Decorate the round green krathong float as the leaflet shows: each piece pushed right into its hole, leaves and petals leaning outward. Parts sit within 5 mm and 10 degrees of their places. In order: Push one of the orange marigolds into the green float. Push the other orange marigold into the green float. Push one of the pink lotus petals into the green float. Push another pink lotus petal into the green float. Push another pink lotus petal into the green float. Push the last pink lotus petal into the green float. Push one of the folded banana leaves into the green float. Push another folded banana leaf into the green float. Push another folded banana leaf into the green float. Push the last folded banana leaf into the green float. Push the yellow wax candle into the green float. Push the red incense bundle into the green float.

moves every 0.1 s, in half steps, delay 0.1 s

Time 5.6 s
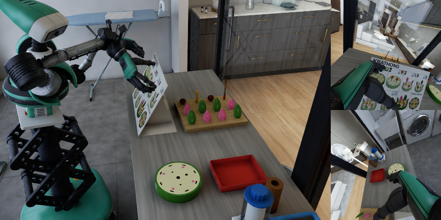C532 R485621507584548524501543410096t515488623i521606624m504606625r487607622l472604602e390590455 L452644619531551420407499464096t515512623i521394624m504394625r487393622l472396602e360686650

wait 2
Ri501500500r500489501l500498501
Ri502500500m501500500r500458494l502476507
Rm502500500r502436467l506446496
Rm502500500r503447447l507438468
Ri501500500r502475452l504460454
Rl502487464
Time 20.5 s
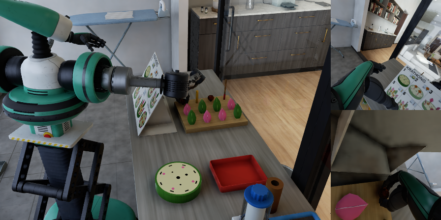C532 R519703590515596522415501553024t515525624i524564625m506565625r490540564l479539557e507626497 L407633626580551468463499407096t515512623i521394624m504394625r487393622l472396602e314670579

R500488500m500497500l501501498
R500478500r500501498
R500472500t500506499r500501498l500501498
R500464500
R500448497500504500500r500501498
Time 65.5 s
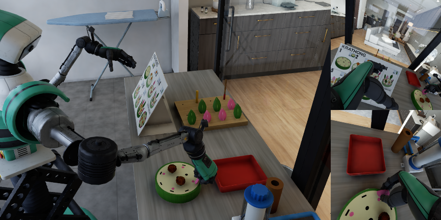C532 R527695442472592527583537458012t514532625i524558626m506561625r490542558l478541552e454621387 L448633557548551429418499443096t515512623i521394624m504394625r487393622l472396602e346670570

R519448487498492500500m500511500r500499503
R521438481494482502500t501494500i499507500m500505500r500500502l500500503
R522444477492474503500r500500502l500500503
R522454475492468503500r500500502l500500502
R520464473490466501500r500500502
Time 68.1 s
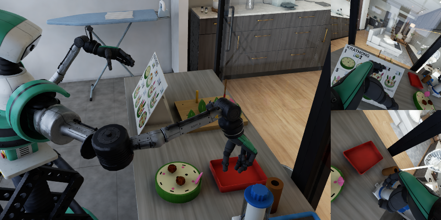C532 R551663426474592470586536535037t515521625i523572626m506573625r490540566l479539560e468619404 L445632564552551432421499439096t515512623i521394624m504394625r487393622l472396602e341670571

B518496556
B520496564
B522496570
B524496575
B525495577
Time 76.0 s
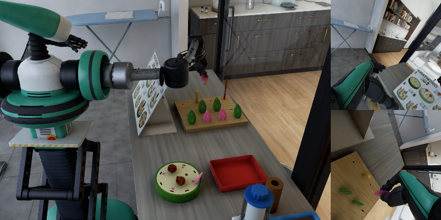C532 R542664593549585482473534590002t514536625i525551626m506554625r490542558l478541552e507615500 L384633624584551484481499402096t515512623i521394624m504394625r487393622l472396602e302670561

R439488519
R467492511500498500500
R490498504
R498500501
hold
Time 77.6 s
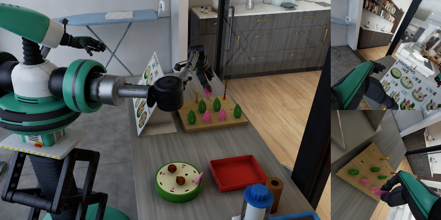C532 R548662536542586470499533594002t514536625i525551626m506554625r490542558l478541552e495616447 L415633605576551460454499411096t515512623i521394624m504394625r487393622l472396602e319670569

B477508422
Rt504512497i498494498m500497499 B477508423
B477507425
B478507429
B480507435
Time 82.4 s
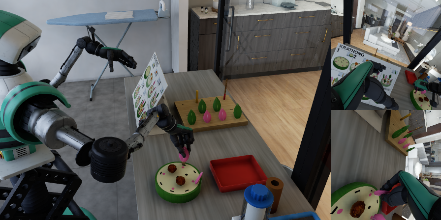C532 R514691470529584454551527582002t515536625i525551626m507554626r490542558l478541552e459627395 L449633556547551428417499445096t515512623i521394624m504394625r487393622l472396602e346670570

R502500500
R502500500498500502500
R502504500
R502508500500500500500
hold
hold
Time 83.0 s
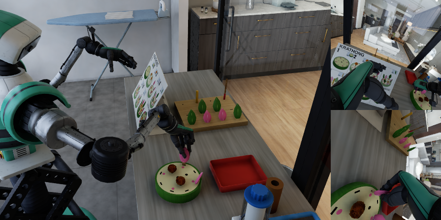C532 R515693470529584453551528581002t515536625i525551626m507554626r490542558l478541552e460628395 L449633556547551428417499445096t515512623i521394624m504394625r487393622l472396602e346670570

hold
R498506500
R498514500498500500500
R500516500
R500516500
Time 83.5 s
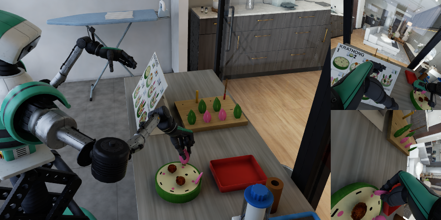C532 R514695470529583453551529581002t515536625i525551626m507554626r490542558l478541552e460628396 L449633556547551428417499445096t515512623i521394624m504394625r487393622l472396602e346670570

R498514500
R498512500
hold
hold
hold
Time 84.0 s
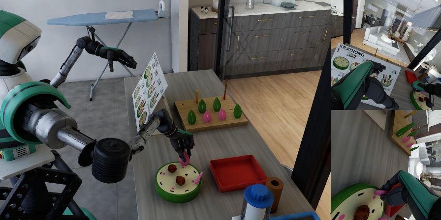C532 R514697470529583453551529581002t515536625i525551626m507554626r490542558l478541552e460629396 L449633556547551428417499445096t515512623i521394624m504394625r487393622l472396602e346670570

R500498500t501506498i499497499m500498499
R500496500t501500500i500501500m500499500
R500496500t500499500m500501500
R500494500t500499500i500502500m500502500
R502492502t500499500i500503501m500503500
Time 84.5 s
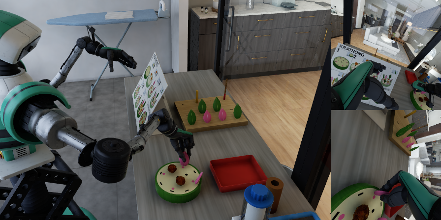C532 R514697470529583453551529581005t514533626i524551626m507555626r490542558l478541552e460629396 L449633556547551428417499445096t515512623i521394624m504394625r487393622l472396602e346670570

R502486504t500498500i501508502m500504500
R503472510t501494499i501515500m500508500r500499502l500499502
R505456512t501490499i500517500m500512500r501497503l501498503
R506432506t500488499i499516499m500514500r500499506l501498503
R504412494500500502500t500493500i499510499m500509500l501498503
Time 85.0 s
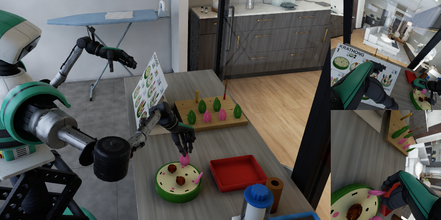C532 R516687472529583453551529581029t515524625i524568626m507568626r490540561l479539555e461628397 L449633556547551428417499445096t515512623i521394624m504394625r487393622l472396602e346670570

R507406472504500508500t500497500
R511412452505500512500r500500502l500500502
R516434427505502518500r500500502
R519462405507502522500r500500502l500500502
R522488395509502524500
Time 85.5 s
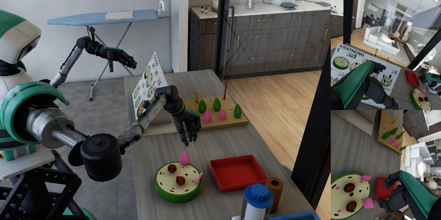C532 R518668457517588457547531582036t515521625i524572626m507572626r490540565l479539558e454619388 L449633556547551428417499445096t515512623i521394624m504394625r487393622l472396602e346670570

R520508393507502524500l500500501
R518524395507502522500l500501501e472488470
R517532399507504520500
R519536401505502520500
R517538403503502518500
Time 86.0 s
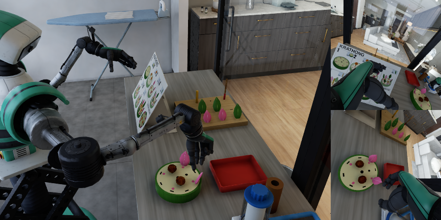C532 R522674429497593463542535584036t515521625i524572626m507572626r490540566l478539560e446616380 L449633556547551428417499445096t515512623i521394624m504394625r487393622l472396602e347670570

R515532415503502514500
R510524432501502510500
R506512464500500504500
R501504488
hold
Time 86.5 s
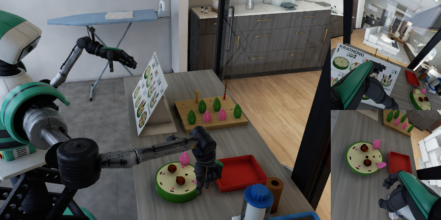C532 R524679414490593465540536584036t515521625i524572626m507572626r490540566l478539560e445615380 L449633556547551428417499445096t515512623i521394624m504394625r487393622l472396602e347670570

hold
hold
hold
B501500503
B505500512
B511500524
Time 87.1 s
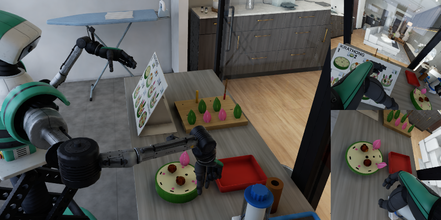C532 R525679417491593465539536585036t515521625i524572626m507572626r490540566l478539560e447615382 L448632557548551429418499443096t515512623i521394624m504394625r487393622l472396602e346670570

B517500537
B522500549
B526500558
B529500566
R500498502 B531500572
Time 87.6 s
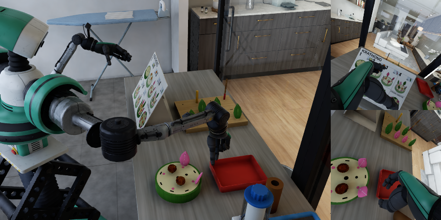C532 R542679460497593463522536591036t515521625i524572626m507572626r490540566l478539560e472615410 L439633582561551440430499428096t515512623i521394624m504394625r487393622l472396602e336670575

B532500574
B533501574
B532501573
B530500568
B527500561
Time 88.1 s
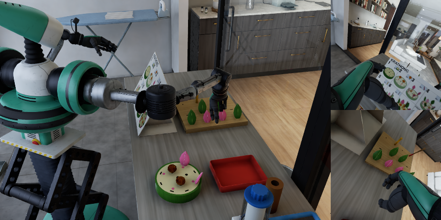C532 R550679524507593464496537593036t515521625i524572626m507572626r490540566l478539560e497615456 L418633614575551458452499412096t515512623i521394624m504394625r487393622l472396602e321670578

B523500552
B518500541
B512500529
B507500516
hold
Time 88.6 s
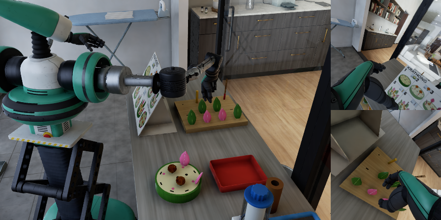C532 R548679556512593465483537591036t515521625i524572626m507572626r490540566l478539560e504615482 L404633627580551469465499406096t515512623i521394624m504394625r487393622l472396602e313670578

hold
hold
hold
hold
R494514511
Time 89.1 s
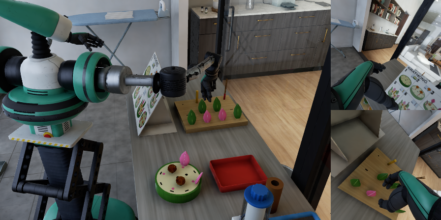C532 R548679556512593465483536592036t515521625i524572626m507572626r490540566l478539560e504615482 L404633627580551469465499406096t515512623i521394624m504394625r487393622l472396602e313670578

R490530515500498500500
R495544503
R502546488
R502530488
R501508496
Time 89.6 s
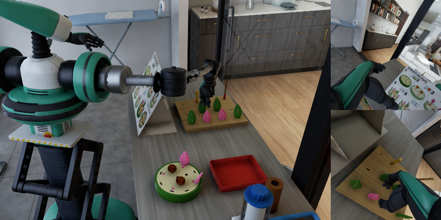C532 R547689556513593465482537591036t515521625i524572626m507572626r490540566l478539560e504616483 L404633627580551469465499406096t515512623i521394624m504394625r487393622l472396602e313670578

hold
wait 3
R499500502
R497500503
hold
hold
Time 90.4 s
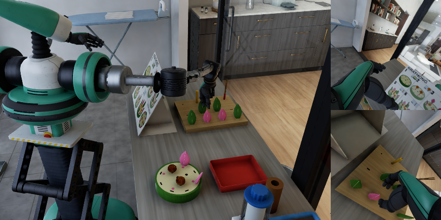C532 R547689556513593465482536591036t515521625i524572626m507572626r490540566l478539560e504616483 L404633627580551469465499406096t515512623i521394624m504394625r487393622l472396602e313670578

hold
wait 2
R500498500e500512497 Le500500500
Re501514498
Re501512498
R500500497
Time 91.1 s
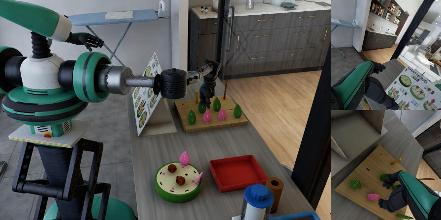C532 R546689556513593465482536591036t515521625i524572626m507572626r490540566l478539560e504619483 L404633627580551469465499406096t515512623i521394624m504394625r487393622l472396602e313670579

Re500514497 Le503502500
hold
Re500512500 Le503500497
R501500498
Re498510499 Le501500498
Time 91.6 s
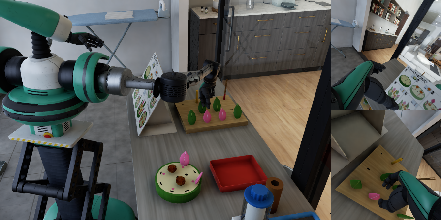C532 R547689556512593466482536592036t515521625i524572626m507572626r490540566l478539560e504621482 L404632626580551469465499406096t515512623i521394624m504394625r487393622l472396602e313670578

hold
hold
hold
R500516490t500506500i500494500m500494500
R501536480
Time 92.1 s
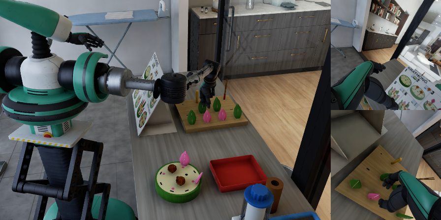C532 R547690556512593465482536591034t515522625i524571626m507571626r490540566l478539560e504622482 L404633627580551469465499406096t515512623i521394624m504394625r487393622l472396602e313670578

R500546477t500506500i500494500
R502546478t500506500i500494500m500494500
R502540481t500505500i500494500m500494500
R501530486t500505500i500494500m500494500
R501516493t500506500i500493500m500494500
